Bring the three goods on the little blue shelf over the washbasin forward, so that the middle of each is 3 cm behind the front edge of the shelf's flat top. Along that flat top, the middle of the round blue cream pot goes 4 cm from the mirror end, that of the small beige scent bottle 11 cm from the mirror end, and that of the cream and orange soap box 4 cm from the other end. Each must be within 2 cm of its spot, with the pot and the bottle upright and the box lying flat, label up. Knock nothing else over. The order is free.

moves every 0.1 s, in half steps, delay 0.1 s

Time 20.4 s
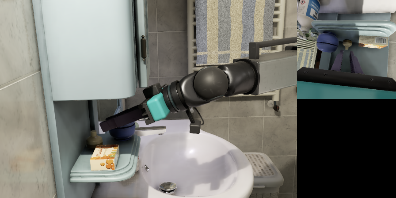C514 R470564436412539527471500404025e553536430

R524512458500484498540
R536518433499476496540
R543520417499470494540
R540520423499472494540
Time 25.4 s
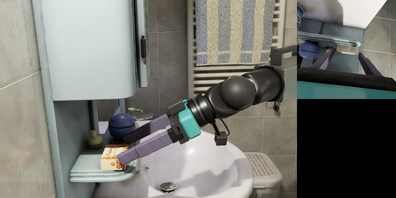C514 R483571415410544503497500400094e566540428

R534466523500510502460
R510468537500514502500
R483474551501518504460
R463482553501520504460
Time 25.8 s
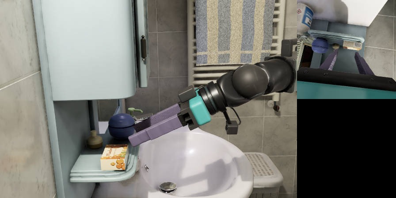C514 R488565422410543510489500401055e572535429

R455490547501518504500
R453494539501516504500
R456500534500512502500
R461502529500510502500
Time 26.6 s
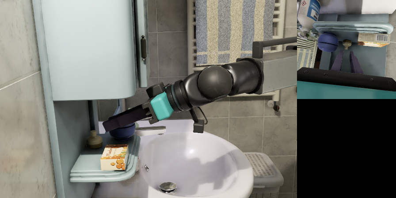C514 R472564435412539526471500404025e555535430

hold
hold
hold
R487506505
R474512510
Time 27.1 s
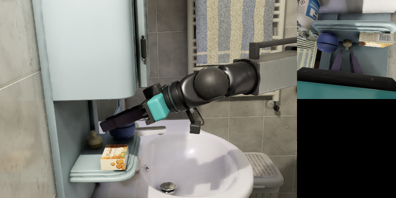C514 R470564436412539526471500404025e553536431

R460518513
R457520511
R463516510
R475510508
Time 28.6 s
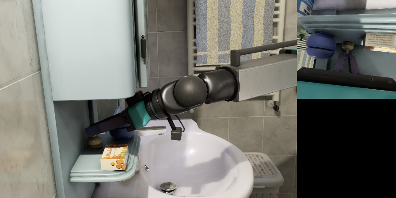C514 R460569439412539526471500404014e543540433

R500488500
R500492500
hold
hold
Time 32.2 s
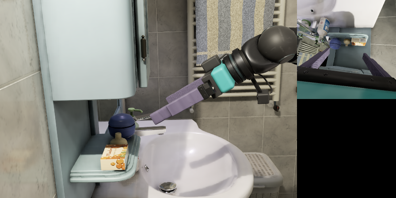C514 R505552425418552525471500404128e581519424

done
